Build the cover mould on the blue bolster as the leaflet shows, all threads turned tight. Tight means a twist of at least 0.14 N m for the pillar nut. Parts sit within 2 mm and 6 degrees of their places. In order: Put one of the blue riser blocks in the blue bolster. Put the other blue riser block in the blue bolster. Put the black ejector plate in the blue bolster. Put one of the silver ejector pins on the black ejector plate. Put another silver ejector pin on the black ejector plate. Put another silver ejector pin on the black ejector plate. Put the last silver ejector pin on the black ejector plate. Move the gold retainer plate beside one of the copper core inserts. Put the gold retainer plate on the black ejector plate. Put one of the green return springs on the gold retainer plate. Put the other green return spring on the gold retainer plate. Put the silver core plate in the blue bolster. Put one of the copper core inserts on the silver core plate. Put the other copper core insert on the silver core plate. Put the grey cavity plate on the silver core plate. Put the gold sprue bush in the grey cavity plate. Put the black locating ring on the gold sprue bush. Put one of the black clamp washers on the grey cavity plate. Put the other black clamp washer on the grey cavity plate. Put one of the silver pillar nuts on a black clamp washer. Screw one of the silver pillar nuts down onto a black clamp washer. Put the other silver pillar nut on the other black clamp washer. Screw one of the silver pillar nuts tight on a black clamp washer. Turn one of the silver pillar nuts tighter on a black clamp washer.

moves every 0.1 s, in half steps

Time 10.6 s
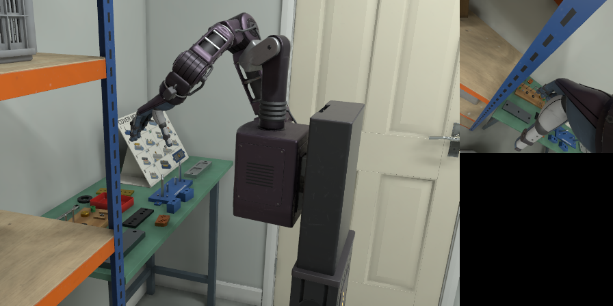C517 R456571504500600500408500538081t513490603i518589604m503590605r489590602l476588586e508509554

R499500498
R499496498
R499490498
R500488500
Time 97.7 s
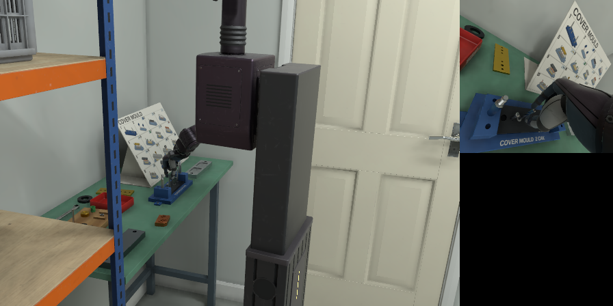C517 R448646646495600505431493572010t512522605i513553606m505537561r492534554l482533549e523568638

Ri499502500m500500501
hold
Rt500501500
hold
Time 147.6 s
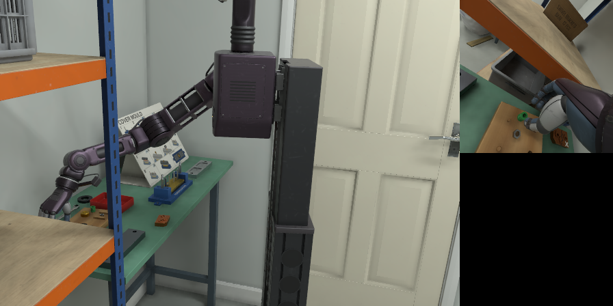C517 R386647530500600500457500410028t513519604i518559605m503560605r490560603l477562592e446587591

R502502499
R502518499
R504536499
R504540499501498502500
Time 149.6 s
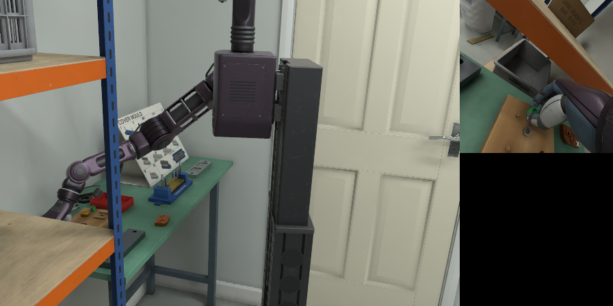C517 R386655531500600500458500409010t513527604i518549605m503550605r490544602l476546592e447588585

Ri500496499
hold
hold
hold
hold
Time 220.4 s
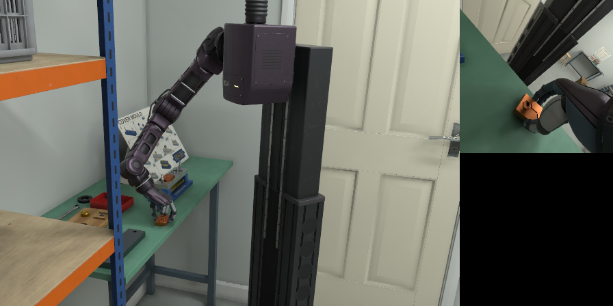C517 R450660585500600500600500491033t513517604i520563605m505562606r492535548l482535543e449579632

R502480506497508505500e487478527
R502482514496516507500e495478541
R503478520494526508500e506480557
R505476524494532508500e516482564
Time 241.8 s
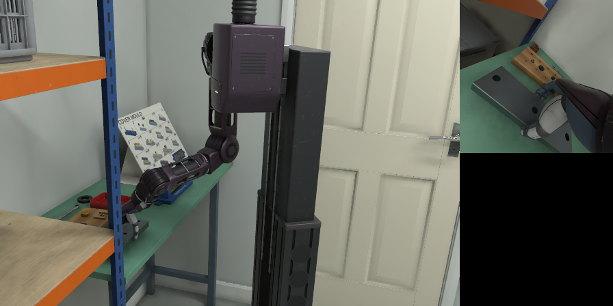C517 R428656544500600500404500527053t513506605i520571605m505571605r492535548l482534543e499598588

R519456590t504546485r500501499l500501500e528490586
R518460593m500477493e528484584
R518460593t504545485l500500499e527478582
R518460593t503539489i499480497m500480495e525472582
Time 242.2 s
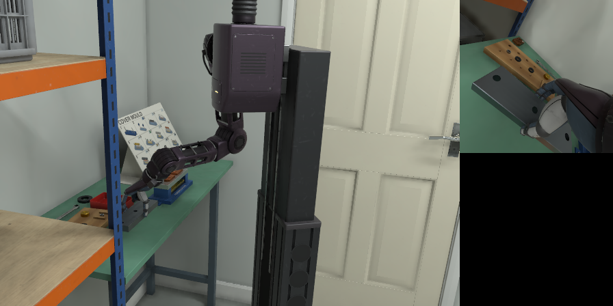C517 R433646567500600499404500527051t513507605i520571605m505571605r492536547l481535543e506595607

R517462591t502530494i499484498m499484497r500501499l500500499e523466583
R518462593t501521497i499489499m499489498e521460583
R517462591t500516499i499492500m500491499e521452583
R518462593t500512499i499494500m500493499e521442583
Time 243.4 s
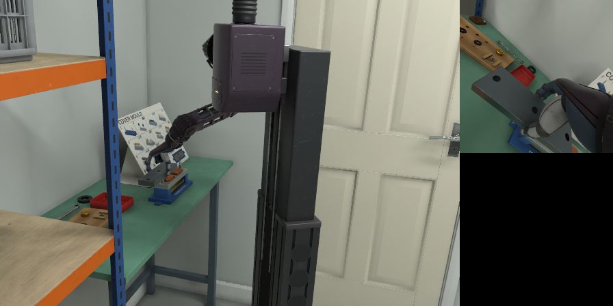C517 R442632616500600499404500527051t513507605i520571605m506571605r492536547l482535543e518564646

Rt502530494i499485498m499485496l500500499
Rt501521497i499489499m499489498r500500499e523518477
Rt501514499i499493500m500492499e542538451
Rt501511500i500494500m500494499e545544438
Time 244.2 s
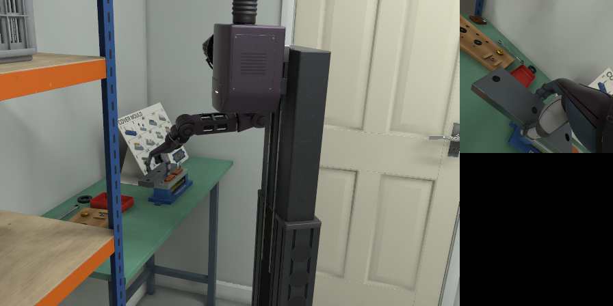C517 R443632616500600499404500527053t513506605i520571606m505571606r491536547l481535543e530578625

Re513538420
Rm500477493e507526442
Rt503544486i499477496m500478493
Rt502538490i499481497m500481495r500500499
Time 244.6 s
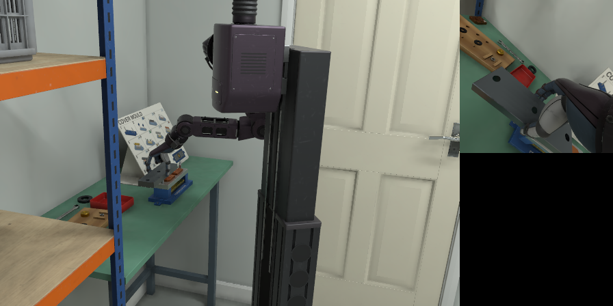C517 R443632616500600500404500527052t513507605i520571606m505571605r491536547l481535543e532584613

Rt501529494i499485498m500485496l500500499
Rt501521497i499490499m500489498
R501496504t501516499i499492500m500492499
R507496540502502499500t501513500i499494500m500494499
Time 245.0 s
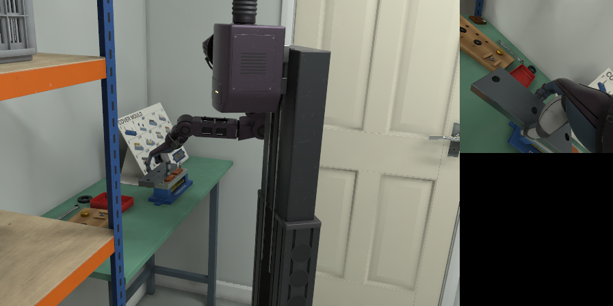C517 R443632617500600500404500527053t513505605i520571606m506571606r491536547l481535542e532584613

R513496577t501519498i499491499m500491498l501500501
R519496596t502531494i499485498m499485496r500500501
R519496598t503545487i498478496m499478494
R518494593t504547485i498477496m499477493
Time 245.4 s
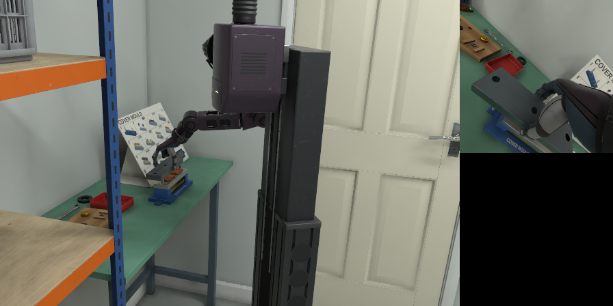C517 R446632637500600500404500528052t513506605i520571605m505571605r492536547l482535543e535575626

R514494579
R511498561i499476496r500500499
R508502542t503542487i499478496m500479494
R503500518t502535491i499482497m500482495l500500499
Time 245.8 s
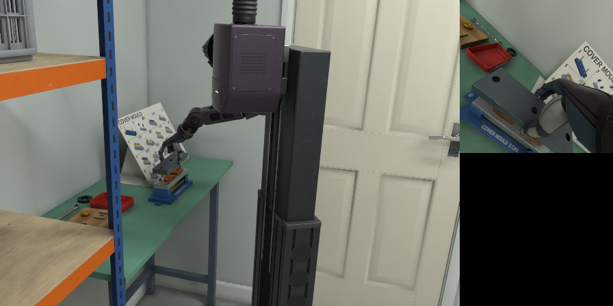C517 R449632651500600500404500528052t513507605i520571606m505571605r492536547l482535543e534567635

R501496502t501526495i499487498m500487497
Rt500519498i499491499m500490498
Rt500515499i499493500m500493499
Rt500512500i499495500m499494499
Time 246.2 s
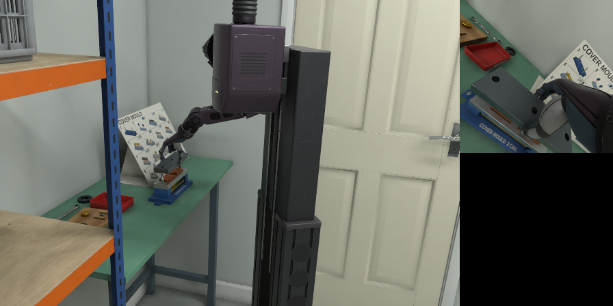C517 R449632652500600500404500528053t512505604i520571605m506571605r492536547l482535542e535567635

Rt501518499i499492500m499492499l500500501
Rt502531495i499486499m499485497r500500501
R497496497t504545487i499478496m500478494
Rt504547485i499476496m500477493
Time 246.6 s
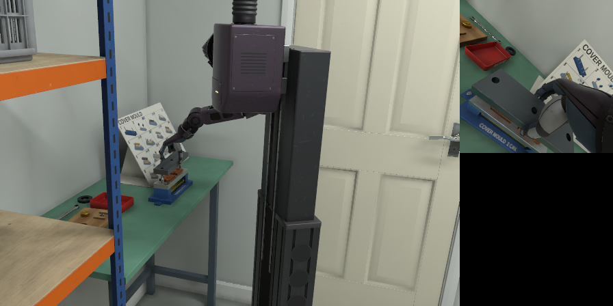C517 R449632652500600500404500528052t513506605i520571606m505571606r492536547l481535543e534567635

hold
Ri498476495r500500499
Rt504543486i497478495m499478493
R499498498498500501500t503535491i498482497m499482495l500500499
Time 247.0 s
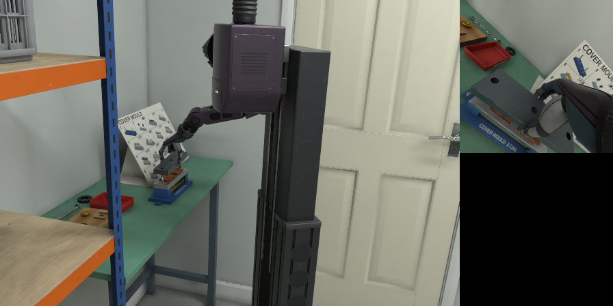C517 R449632652500600500404500528052t512507605i520571605m506571605r492536547l481535543e534567635

R499502498494500502500t502526496i499487499m499486497r500501499
R500504500492502502500t501518498i500491499m500490498
R500502500492502502500t501514499i499493500m500493499
R500504500t500511499i499495500m500494499
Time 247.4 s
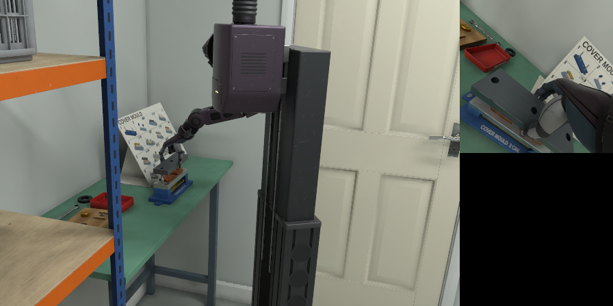C517 R449633652499600495404500529053t513505605i520571605m505571605r492537546l481535542e534566637

R498510499498500501500t501519498i499491499m500491498r500499501l501500501
R497514497t502533494i499484498m500484496r500499502
R499518496t504546486i498476496m499477493
R501520496t504547485
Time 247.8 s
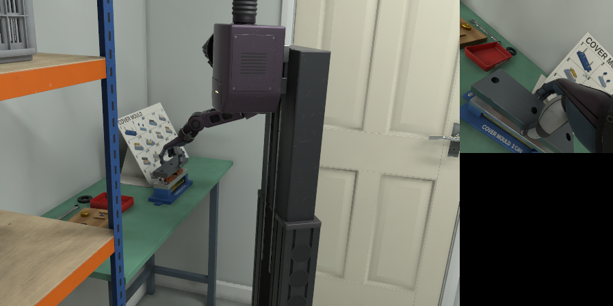C517 R449637652498600494404500529052t513506604i520571605m505571605r492536548l482535543e533567636

R499516498m499477493r500500499
R499512498
R499518498t503543487i499478496m500479494
R499522498t503535492i500482498m500482496l500500499
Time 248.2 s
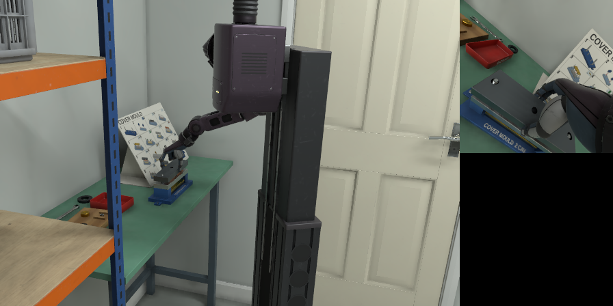C517 R449641652498600494404500529052t512507605i519571605m505571605r492536547l482535543e531569636

R498512499t503527495i500487498m500486497r499501499
R499506496t502520498i499491499m500490498
Rt502515499i499493500m500492499
Rt502512500i499495500m500494499
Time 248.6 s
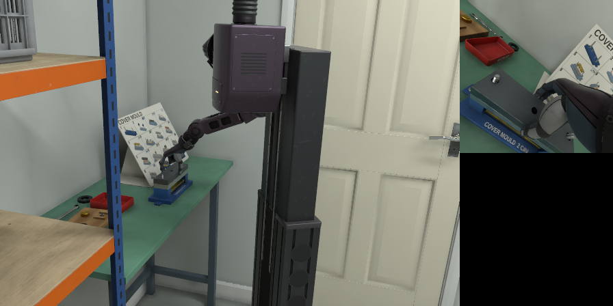C517 R449643652498600494404500529053t512505605i520571605m505571605r491536546l482535542e531570635

R499498498t502519498i500491499m500491498r500500501l500500501
Rt503532494i499485498m500485496r500499501
R499500498t501516499i499493500m500492499
Rt500499500i500501500m500500501r500500499l500500499
Rt500497500i500503500m500503500
Rt500495500i500504500m500504500
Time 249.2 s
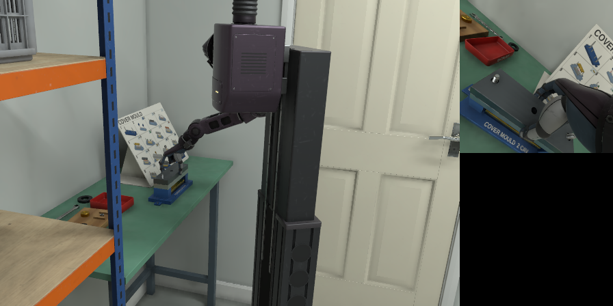C517 R449643652498600494404500529058t512503604i520573605m506573606r491536546l481535542e531570635

Rt500492500i500509500m500509500r500500501l501499502
Rt500495500i500507500r500498505l501498503
Rt500498500r500499504l501498505
Rt500501500m500501499l500499503
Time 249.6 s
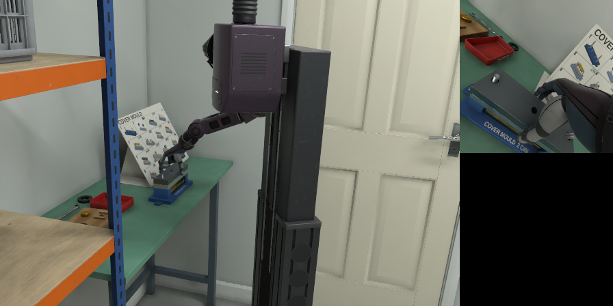C517 R449643652498600494404500529071t512497605i520580605m506581606r491534550l482533546e531570635

Rr500498503l500500501
Rl501500501
Rr500499503
Rl501500501
Rl500500501
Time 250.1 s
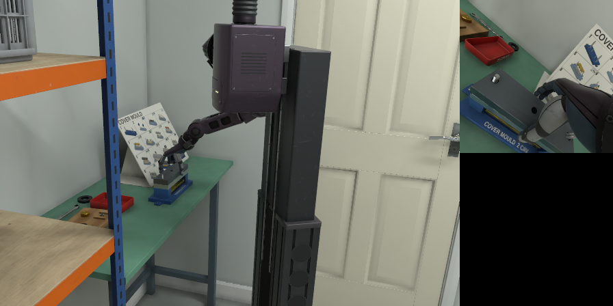C517 R449643652498600494404500529070t512498605i520580605m506581605r491533554l482533548e531570635

R499492496r500501501l500500501
R499478496l500500501
R493468491t500512500i500488500m500488500l500500502
R482466480r500500501
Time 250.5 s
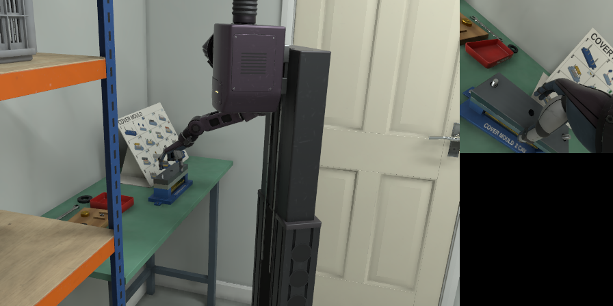C517 R449640652498600494404500529069t512498605i520580605m506580605r491534555l482533549e532568636

R466472462502498499500t500511500i500489500m500489500
R448478442502496499500t500503500
R438484428502496499500t500503500i500498500
R433488423t501510499i500495499m500495499r500500499l501500499
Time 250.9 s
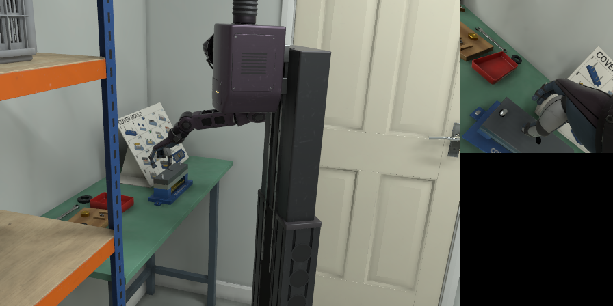C517 R439634640499600495404500527044t512510605i520567606m506567605r491534556l482533550e527575631

R432496421502498499500t500502500i500500499m499500500r500501500l501500500
R432508420502496499500t500499500i500501500m500501500r500501500
R432516421502496499500r500500501
R433520423502496499500
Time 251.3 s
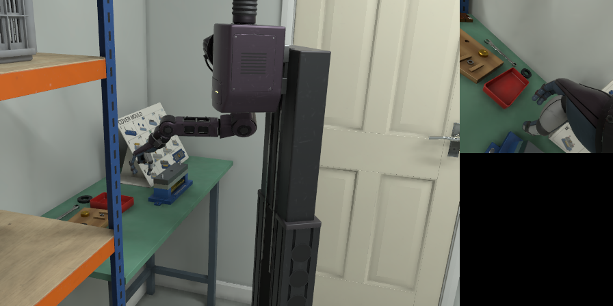C517 R424636624499600497403500525041t512513605i520566605m505566605r492534556l482533550e514587623

R433520423502496499500
R435522423
R435522423502496499500r500500499
R435522423
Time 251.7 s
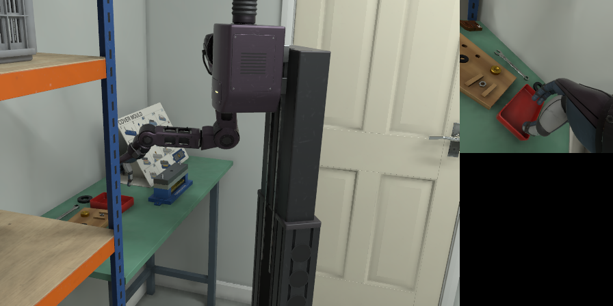C517 R409641607500600498402501522042t512512605i520566605m506567605r492534556l482533550e499594612

R433520423502496501500
R435520423
R438520426502498499500e430498464
R441518431502496499500e431492478
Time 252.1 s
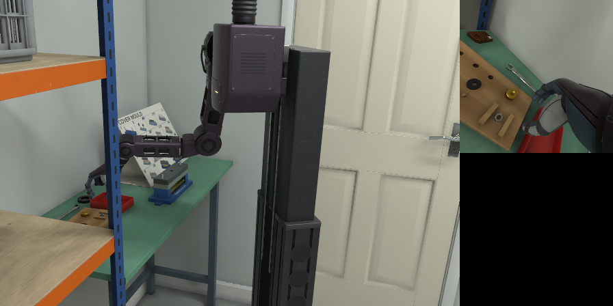C517 R395645590500600500402500520042t512512605i520566605m506567605r492534555l482533550e483596600

R451514445e442490485
R468510459e457492487
R481506476
hold
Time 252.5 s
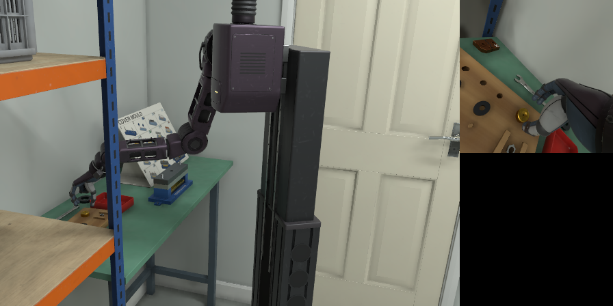C517 R386648582500600500402500519042t512512605i520566605m506567605r492534555l482533550e474594597

R501500496
hold
hold
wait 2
R502498499
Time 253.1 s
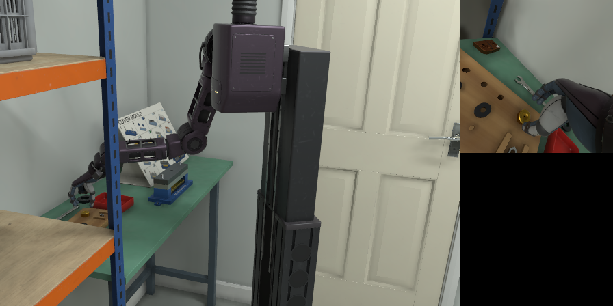C517 R386648581500600500402500519042t512512605i520566605m506567605r492534555l482533550e473594597

R504498501
hold
hold
hold
R499520498
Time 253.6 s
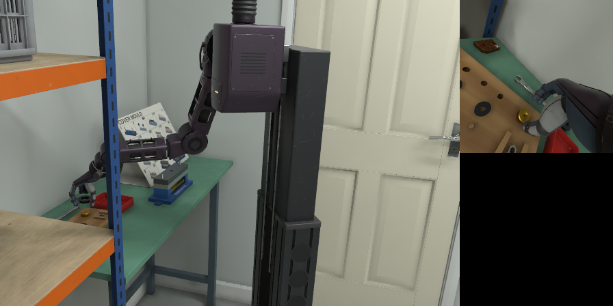C517 R387648582500600500402500519042t512512605i520566605m506567605r492534555l482533550e474594597

R500538500500498500500
R502540499
R502532499e492496502
R502518499e493496506
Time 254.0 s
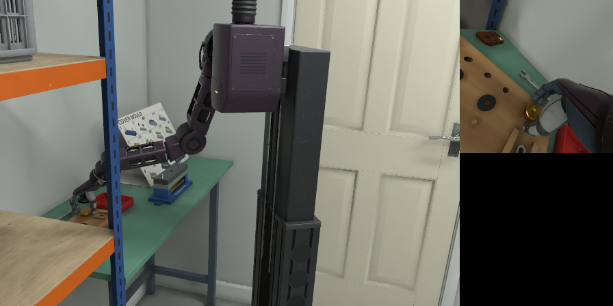C517 R387656582500600500402500518042t512512605i520566605m506567605r492534555l482533550e472594596

Re497498505
hold
Rt500506500i500494500m500495500
Rt500512500i500488500m500489500
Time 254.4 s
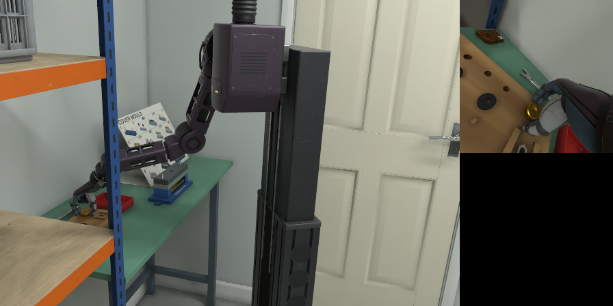C517 R387657582500600500402500518040t512513605i520565605m506565605r492534555l482533550e472594597

Rt500512500i500488500m500489500
Rt500504499i500498500m500499500
Rt501510497i499496499m499497499r500500498l500500498
Rt502518494i499492497m499493497
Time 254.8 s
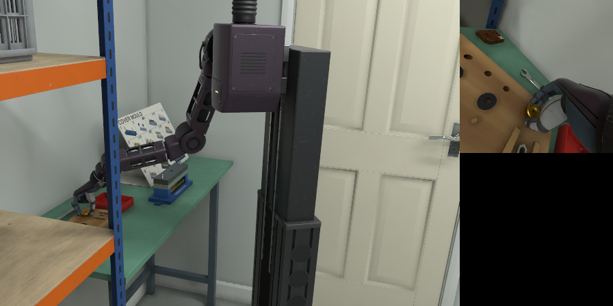C517 R387657582500600500402500518024t512521604i520557605m505558605r492534555l482533550e472594597

Rt502519494i499491497m500491497r500500497l500500498
Rt502518495i498489497m500491497l501500498
Rr500500498
Rr500500498l501500498
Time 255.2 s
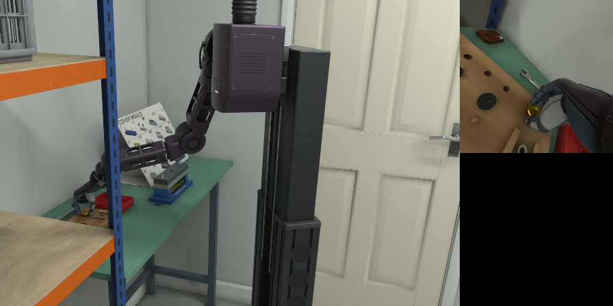C517 R387657582500600500402500518021t513523604i520556605m505557605r492534552l483533547e472594597

Rt501515496i499491498m500493498r500500498l500500498
R501498498t501512497i499493498m500494498r500500498l500500498
R501488498r500500498l500500498
R499476498r500501498l500501498
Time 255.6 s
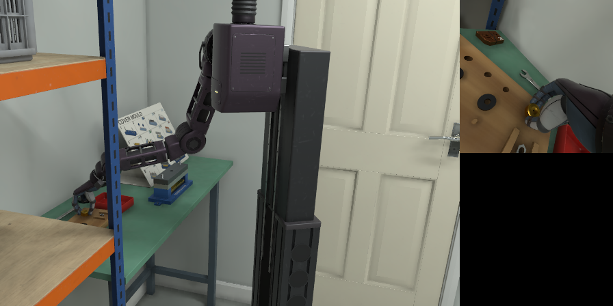C517 R387655582500600500402500518022t513522604i520556605m505557605r492534549l482533544e472594597

R500470500
R504468501
R516468514500502500500t501515496i499492498r500501499l500501499
R530470533500506500500t501517495i499491498m500492498
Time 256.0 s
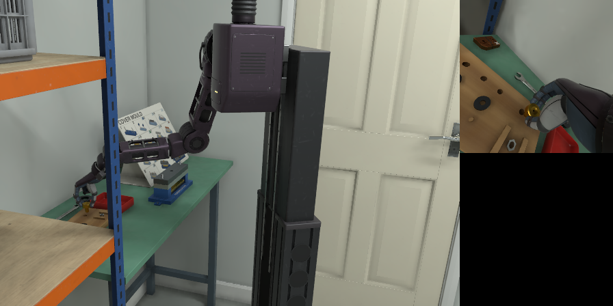C517 R389649584500600500402500519021t512522604i520556605m505557605r492535548l482534543e475594600

R546470552500508500500t501519494i499490497m500491497
R560470564500510500500r499501499
R565474569500510500500t502519494
R566476571502510499500i498491497
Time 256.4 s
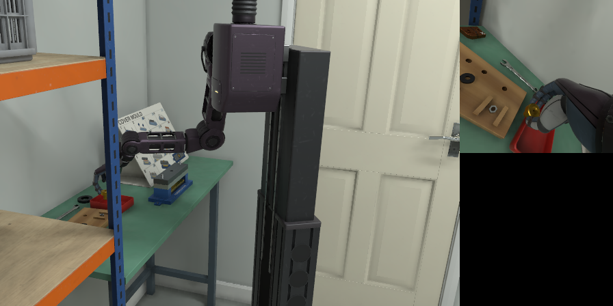C517 R400643597500600499403500525021t511522604i521555605m505557605r491536547l482535543e488594610

R566476571502512499500
R566476571500512500500
R566476573500510500500
R564476571500510500500
